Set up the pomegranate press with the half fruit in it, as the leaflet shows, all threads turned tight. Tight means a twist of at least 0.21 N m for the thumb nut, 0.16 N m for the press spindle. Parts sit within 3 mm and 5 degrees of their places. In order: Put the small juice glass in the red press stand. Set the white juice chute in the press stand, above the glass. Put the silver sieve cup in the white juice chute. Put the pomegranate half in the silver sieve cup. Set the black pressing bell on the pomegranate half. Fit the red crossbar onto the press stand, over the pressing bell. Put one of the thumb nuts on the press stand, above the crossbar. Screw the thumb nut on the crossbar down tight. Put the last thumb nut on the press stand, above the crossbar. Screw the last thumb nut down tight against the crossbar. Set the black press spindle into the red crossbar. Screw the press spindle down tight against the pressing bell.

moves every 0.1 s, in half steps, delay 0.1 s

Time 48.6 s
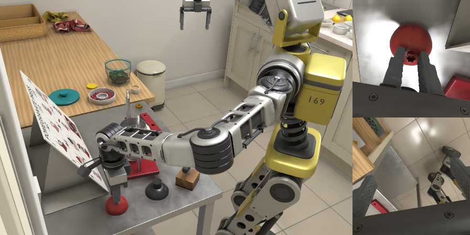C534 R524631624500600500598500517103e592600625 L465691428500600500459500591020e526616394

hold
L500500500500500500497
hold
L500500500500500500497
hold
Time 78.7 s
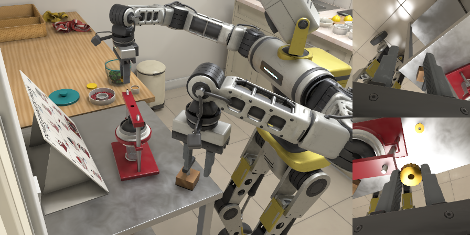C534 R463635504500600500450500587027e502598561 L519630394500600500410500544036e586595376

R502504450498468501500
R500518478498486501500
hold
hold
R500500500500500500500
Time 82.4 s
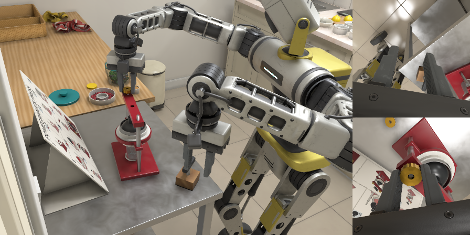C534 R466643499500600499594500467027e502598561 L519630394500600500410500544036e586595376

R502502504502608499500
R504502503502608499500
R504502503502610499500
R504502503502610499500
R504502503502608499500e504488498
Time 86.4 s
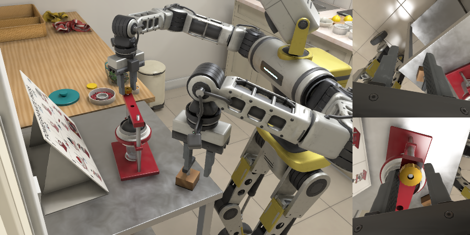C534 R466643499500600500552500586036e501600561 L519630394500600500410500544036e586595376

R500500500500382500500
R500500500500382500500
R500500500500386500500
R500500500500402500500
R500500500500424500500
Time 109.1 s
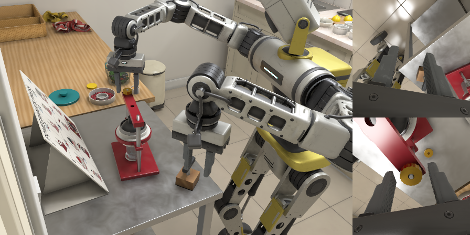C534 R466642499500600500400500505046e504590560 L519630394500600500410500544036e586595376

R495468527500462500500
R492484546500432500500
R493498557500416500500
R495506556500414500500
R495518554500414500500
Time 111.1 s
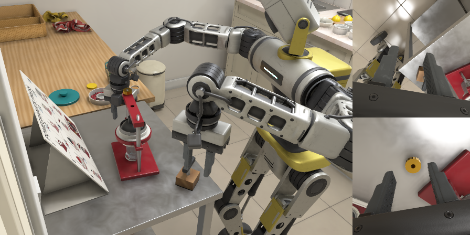C534 R456687516501600500598499478046e502616570 L519630394500600500410500544036e586595376

R494518492501484502500
hold
R499500498
hold
R502504499
R505520497
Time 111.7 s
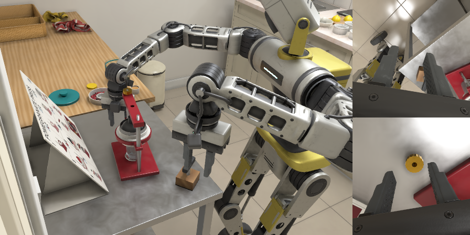C534 R455690515500600501599500485046e501618568 L519630394500600500410500544036e586595376

R506538495
R504546496e501514493
R502542499e501512493
R501524502
R500508500
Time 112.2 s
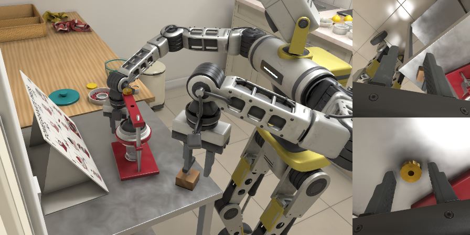C534 R456699515500600501599500485046e501621566 L519630394500600500410500544036e586594376

hold
hold
R500498500498500501476
hold
hold
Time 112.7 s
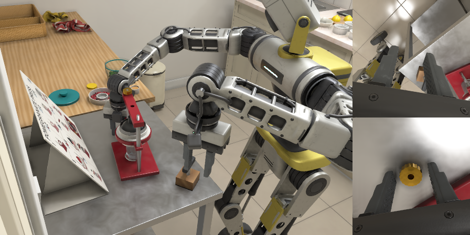C534 R456700514499600500599501485029e501621566 L519630394500600500410500544036e586594376

hold
R498496501500498500500
R493480499500490500500
R487460497500480500490
R475434495502458499500
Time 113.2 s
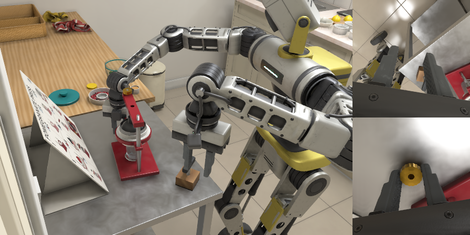C534 R454695514499600500600501493029e501620566 L519630394500600500410500544036e586594376

R462412490502436499500
R460398482499424498500
R468396476500420500500
R481398462500418500500
R497402448500418500500
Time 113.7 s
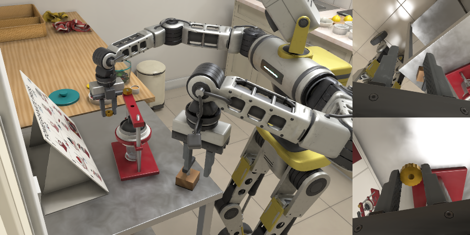C534 R446669508500600500581500558029e499610557 L519630394500600500410500544036e586594376

R511408437500420500500
R522412431500424500500
R531418427500426500500
R536424424500426500500
R543434420500422500500
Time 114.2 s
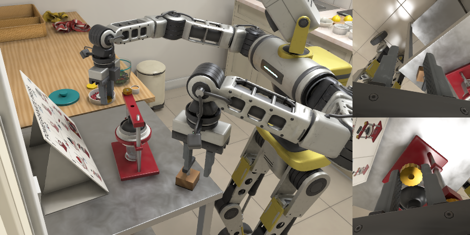C534 R452645489500600500522500598029e500600543 L519630394500600500410500544036e586594376

R551442419500418500500
R560458419500418500500
R565472421500418500500
R570488425500418500500
R568498430500424500500
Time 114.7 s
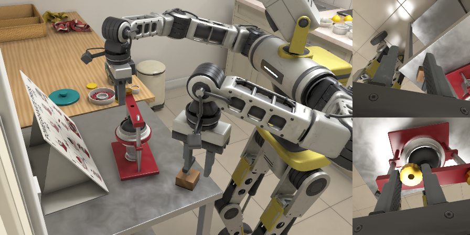C534 R468635467500600500447500585029e503595529 L519630394500600500410500544036e586594376

R551506450500444500500
R530510471499468498500
R513506489499486498500
R504502496
hold
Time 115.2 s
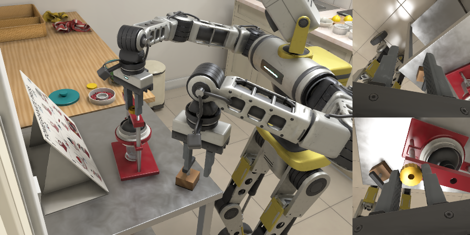C534 R476636460500600500424500565029e505595524 L519630394500600500410500544036e586594376

R500500500
hold
hold
R499500503
hold
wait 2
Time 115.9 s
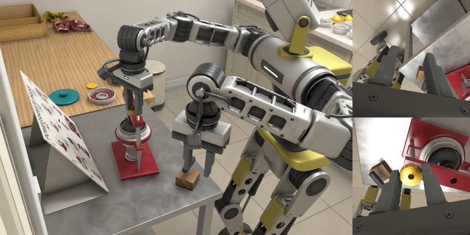C534 R476636460500600500425500566029e504595525 L519630394500600500410500544036e586594376

R506506508
R512510514
R510510515e496498524
R507510510
R504508504
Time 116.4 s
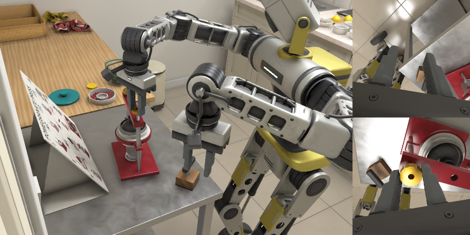C534 R478639463500600500425500566029e503596529 L519630394500600500410500544036e586595376

R503506501
R500508500
R500512500
R500516500
R500524500
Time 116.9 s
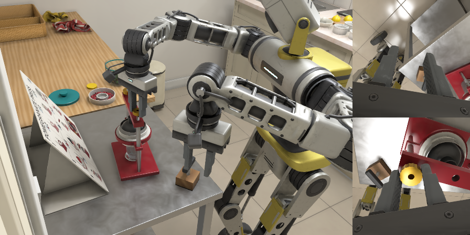C534 R479640463500600500425500566029e503596530 L519630394500600500410500544036e586595376

hold
hold
R498502501
hold
R498498501500506500500
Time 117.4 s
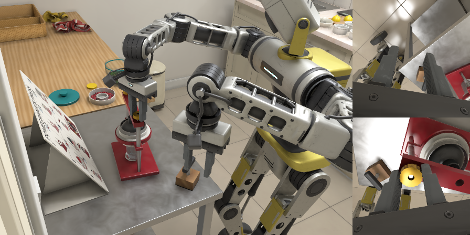C534 R479643462500600500425500566029e503598530 L519630394500600500410500544036e586595376

R498498501500532500500
R498498501501564502500
R499498503501590502500
R497498504501604502500
R497498504500608500500
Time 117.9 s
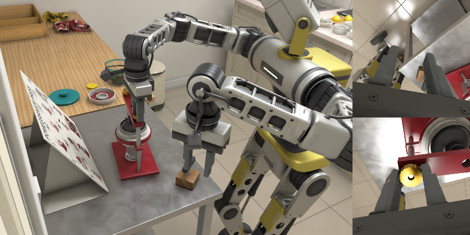C534 R479643462500600500477500597029e503597530 L519630394500600500410500544036e586595376

R497498504500610500500
R497498504501610502500
R497498504501610502500
R497498504502610499500e504486500
R497498504502610499500
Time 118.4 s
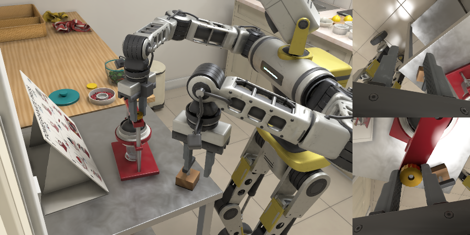C534 R479643462501600500572500570029e503595530 L519630394500600500410500544036e586595376

R497498504501610502500
R499498503501610502500
R500498500500610500500
R500498500500608500494
R498498501501608502500
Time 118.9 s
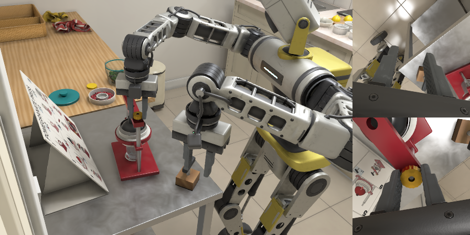C534 R479643463500600500597500475027e504592530 L519630394500600500410500544036e586595376

R498498501501610502500e507482496
R498498501500610500500
R496498502500610500500
R496498502501610502500
R496498502503610501500
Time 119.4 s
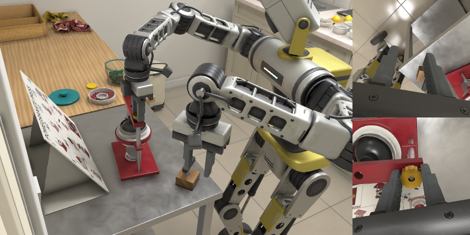C534 R479643462500600500528500404027e505589530 L519630394500600500410500544036e586595376

R496498502502608499500
R495498503501608502500
R495498503501610502500e509480496
R496498504501610502500
R496498504503610501500
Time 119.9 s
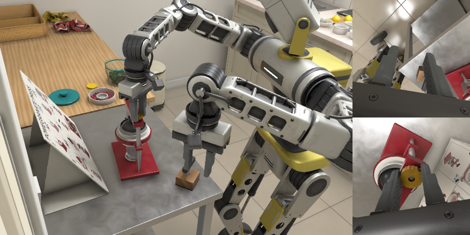C534 R479643462500600499433500426027e507585529 L519630394500600500410500544036e586595376

R496498504503608501500
R496498506501594502500
R496498506503572501500
R498498505502542499500
hold
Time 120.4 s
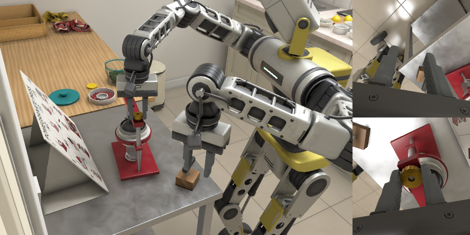C534 R479643462500600499400500491027e509583528 L519630394500600500410500544036e586595376

hold
hold
R498500505501496502510
R499500507501488502509
R498498505502462499500
R500500500502432499500
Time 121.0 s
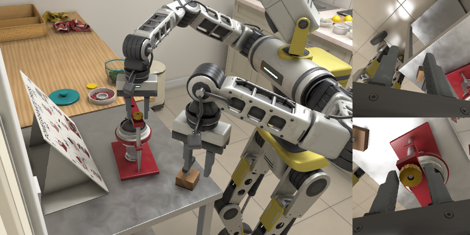C534 R478643463500600500401499485036e508583528 L519630394500600500410500544036e586595376

R501502497500406500500
R502500499500390500500
R500498500500382500500
R500500500500382500500
R500500500500382500500e495510503
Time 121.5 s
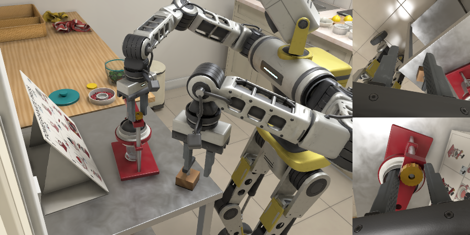C534 R478643463500600500455500411036e506587529 L519630394500600500410500544036e586595376

R500500500500382500500
R500500500500382500500
R500500500500382500500
R500500500500382500500
R500500500500382500500
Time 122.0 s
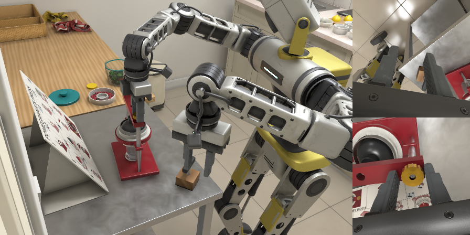C534 R478643463500600500560500420036e505591530 L519630394500600500410500544036e586595376

R502500499500382500500
R500500500500382500500
R500500500500382500500e498506501
R500500500500382500500
R500500500500382500500
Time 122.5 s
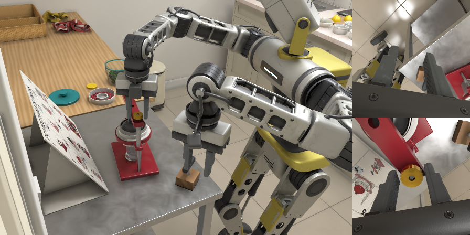C534 R479643463500600500598500519036e504593530 L519630394500600500410500544036e586595376

R500500500500382500500
R500500500500382500500
R500500500500382500500
R500500500502382499500
R500500500502382499500
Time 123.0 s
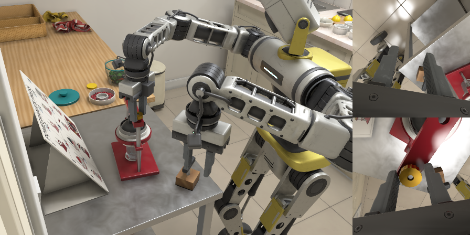C534 R479643463500600500526500596036e503596530 L519630394500600500410500544036e586595376

R499500498500382500500
R500500500500384500500e500500500
R500500500500402500500
R500498500500426500500
R500500500500458500500
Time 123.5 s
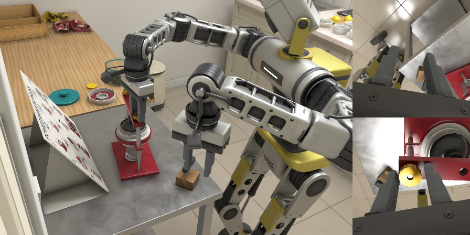C534 R479643462500600500433500574036e503598530 L519630394500600500410500544036e586595376

hold
R500500500500498500500
hold
R500500500500502500486
R500500500500504500500
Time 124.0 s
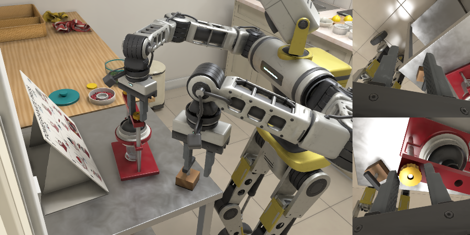C534 R479643463500600500424500565034e503598530 L519630394500600500410500544036e586595376

R498500501500512500500
R498500501500538500500
R498500501500568500494
R498500501500594500500
R498500501500610500500
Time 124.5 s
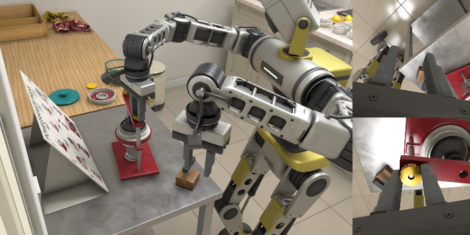C534 R479643462500600500453500588027e503597530 L519630394500600500410500544036e586595376

R498500501500616500500
R498500501500618500500
R498500501500620500500
R499500503500620500500e504484503
R499500503500618500500
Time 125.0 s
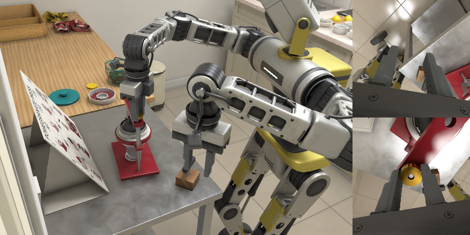C534 R479643462500600500557500582027e503595530 L519630394500600500410500544036e586595376

R499500503502618499500
R499500503502620499500
R499500503500620500500
R499500503500618500500
R499500503502618499500
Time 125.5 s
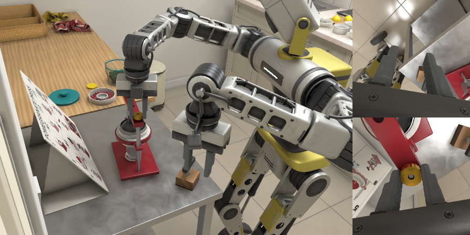C534 R479643462500600499599500485027e504592530 L519630394500600500410500544036e586595376

R499500503502618499500
R499500503500618500500e505482497
R499500503501620502500
R501500502502620499500
R501500502502618499500
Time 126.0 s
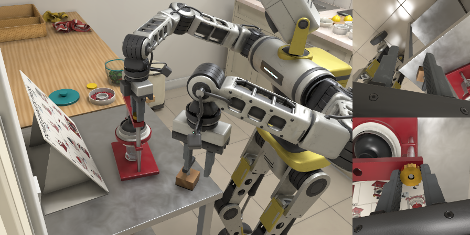C534 R479643462500600500530500404027e506589530 L519630394500600500410500544036e586595376

R501500502500618500500
R501500502501618502500
R501500502502618499500
R501500502502618499500
R501500502500616500500e510480493
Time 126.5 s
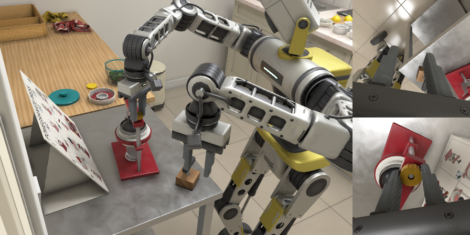C534 R479643462500600500428500431027e507585529 L519630394500600500410500544036e586595376

R501500502500598500500
R500500500502574499500
R500500500502542499500
R498500501500516500500
hold
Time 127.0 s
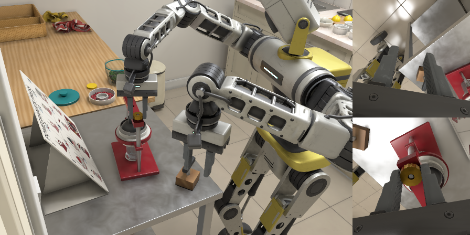C534 R479643462500600500400500492027e509583528 L519630394500600500410500544036e586595376

hold
R500500500500496500510
R500500500500486500509
R500500500500460500500
R500500500500432500500
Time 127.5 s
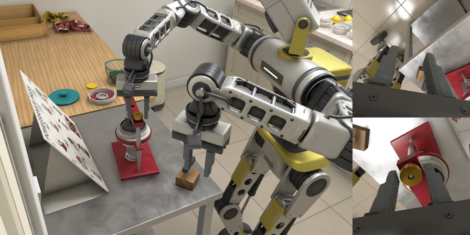C534 R479643462500600500401500484036e508583528 L519630394500600500410500544036e586595376

R500500500500408500500
R500500500500392500500
R500500500500384500500
R500500500500382500500
R500500500500380500500
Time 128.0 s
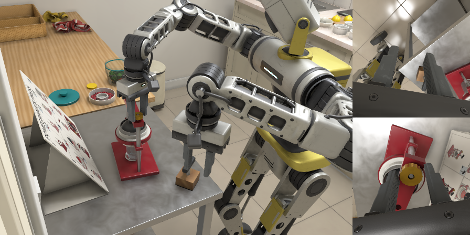C534 R478643463500600500455500411036e506587529 L519630394500600500410500544036e586595376

R500500500500382500500
R500500500500382500500
R500502500500382500500e498504501
R500500500500382500500
R502498499500382500500
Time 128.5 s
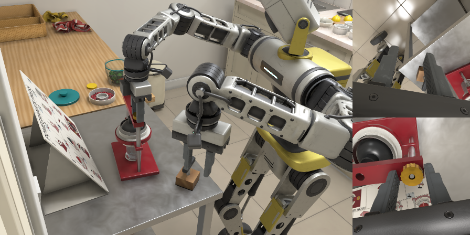C534 R478643463500600500560500420036e505590530 L519630394500600500410500544036e586595376

R500500500500382500500
R500502500500382500500
R500500500500382500500
R500500500500382500500
R500500500500382500500
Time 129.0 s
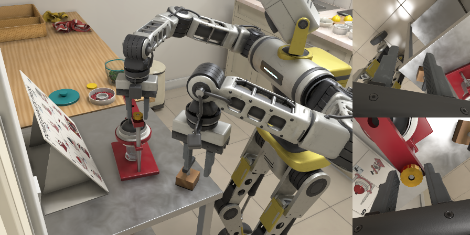C534 R479643462500600500598500519036e504594530 L519630394500600500410500544036e586595376

R500500500500382500500
R500500500500382500500
R500500500502382499500
R500500500502382499500
R500500500500382500500
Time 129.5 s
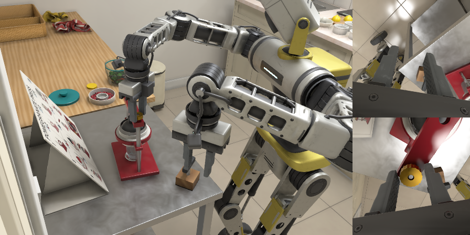C534 R479643463500600500527500596036e503597530 L519630394500600500410500544036e586595376

R500500500500382500500e499504503
R500500500500384500500
R500500500500402500500
R500502500500426500500
R500500500500458500500
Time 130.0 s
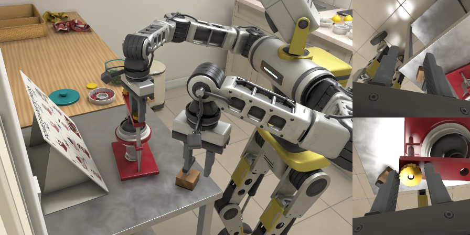C534 R479643462500600500433500574036e502598530 L519630394500600500410500544036e586595376

hold
R500500500500498500500
hold
R500500500500500500486
R500500500500504500500
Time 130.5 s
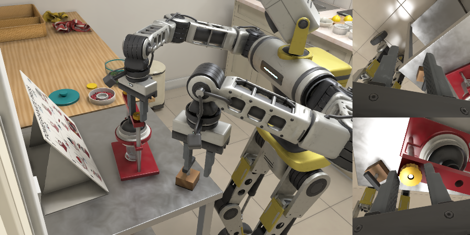C534 R479643462500600500424500565034e502598530 L519630394500600500410500544036e586595376

R498500501502514499500
R498500501500540500500
R498500501500568500494
R498500501500592500500
R498500501500608500500e503488501
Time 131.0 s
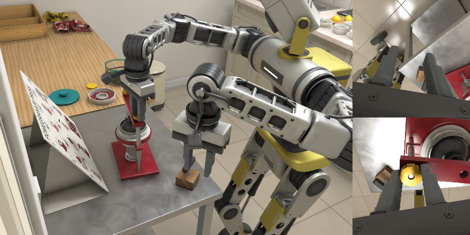C534 R479643462500600500453500588027e503598530 L519630394500600500410500544036e586595376

R498500501500616500500
R498500501500618500500
R498500501500620500500
R498500501501620502500
R498500501501618502500
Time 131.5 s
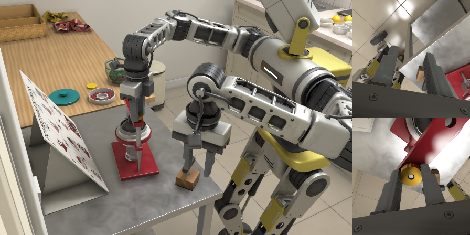C534 R479643462500600500557500582027e503595530 L519630394500600500410500544036e586595376

R498500501500618500500
R499500503500618500500e504484498
R499500503500618500500
R499500503500618500500
R499500503502618499500
